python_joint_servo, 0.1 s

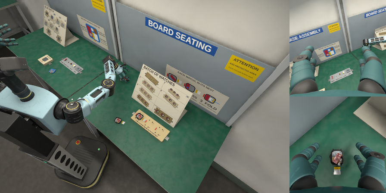R joints 74 19 -78 51 -142 92 10, 653 -287 871, 22 -55 -80, -93 -37 0, 88, tips 19 -52 131, 19 52 131, -19 52 131, -19 -52 131. L joints 24 51 50 118 -78 87 -115, 397 379 1294, 81 -58 -7, -58 -77 -28, 112, tips 19 66 131, 19 -66 131, -19 -66 131, -19 66 131. Torso joints 661. Base. Camera -232 -727 1891, 57 18 -81, 30 -95 0
right.servo_j([1.290, 0.331, -1.360, 0.893, -2.479, 1.606, 0.176])
right.gripper.move(0.088)
right.move_thumb(0.019, -0.052, 0.131)
right.move_index(0.019, 0.052, 0.131)
right.move_middle(-0.019, 0.052, 0.131)
right.move_ring(-0.019, -0.052, 0.131)
left.servo_j([0.419, 0.898, 0.874, 2.061, -1.354, 1.523, -2.006])
left.gripper.move(0.112)
left.move_thumb(0.019, 0.066, 0.131)
left.move_index(0.019, -0.066, 0.131)
left.move_middle(-0.019, -0.066, 0.131)
left.move_ring(-0.019, 0.066, 0.131)
torso.move(0.661)
base.move(0.000, 0.000, 0.000)

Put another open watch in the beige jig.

right.servo_j([1.282, 0.323, -1.363, 0.872, -2.481, 1.588, 0.174])
right.gripper.move(0.071)
right.move_thumb(0.019, -0.039, 0.131)
right.move_index(0.019, 0.040, 0.131)
right.move_middle(-0.019, 0.040, 0.131)
right.move_ring(-0.019, -0.040, 0.131)
